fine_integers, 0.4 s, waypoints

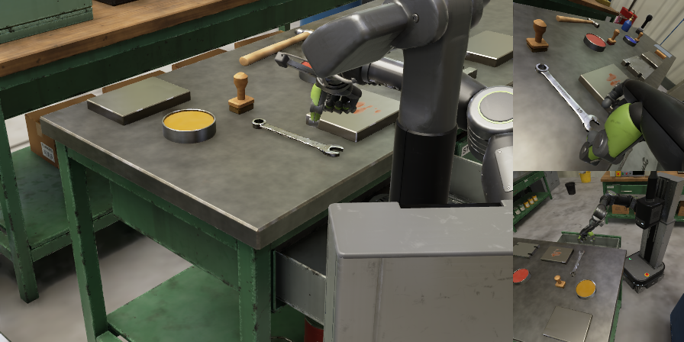R 634 50 918, 11 21 -97, 91 -41 2, 29, tips 18 20 98, 19 80 98, 6 50 71, -12 46 64, -26 44 58. Camera -653 189 1505, 88 -1 -48, -2 -100 -1
63363,4995,91808,-25279,-16337,-3211,2884,1820,1992,9757,1921,8001,9777,648,4992,7085,-1198,4618,6386,-2616,4389,5772

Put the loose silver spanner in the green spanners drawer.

70144,4068,85489,-25797,-15213,-4071,2878,1826,1972,9756,1924,8006,9772,673,4988,7104,-1257,4611,6318,-2612,4322,5782
